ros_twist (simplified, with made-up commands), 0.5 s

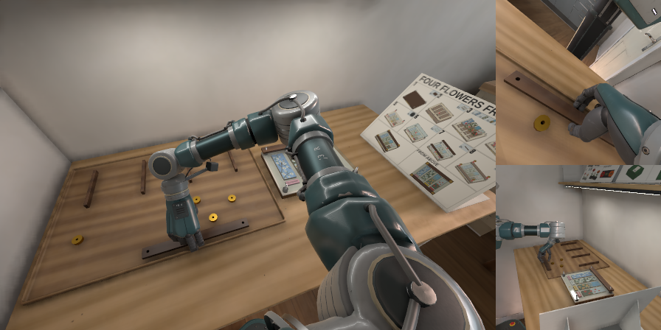R 395 -86 22, -1 -1 -100, -94 34 0, 32, tips 15 22 124, 23 70 125, 7 69 124, -10 40 66, -22 39 59. Base. Head -38 46. Camera 116 -53 560, 55 -42 -72, -61 -79 0

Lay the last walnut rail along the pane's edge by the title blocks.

twist: {linear: {x: -0.001, y: 0.000, z: -0.002}, angular: {x: 0.00, y: 0.00, z: 0.00}}
gripper: {position: 0.028}
thumb: {thumb_x: 0.000, thumb_y: -0.002, thumb_z: 0.000}
index: {index_x: 0.001, index_y: -0.014, index_z: 0.000}
middle: {middle_x: 0.000, middle_y: 0.003, middle_z: 0.000}
ring: {ring_x: 0.000, ring_y: 0.000, ring_z: 0.000}
little: {little_x: 0.000, little_y: 0.000, little_z: 0.000}
cmd_vel: {linear: {x: 0.000, y: 0.000}, angular: {z: 0.000}}
head: {pan: 0.00, tilt: 0.00}
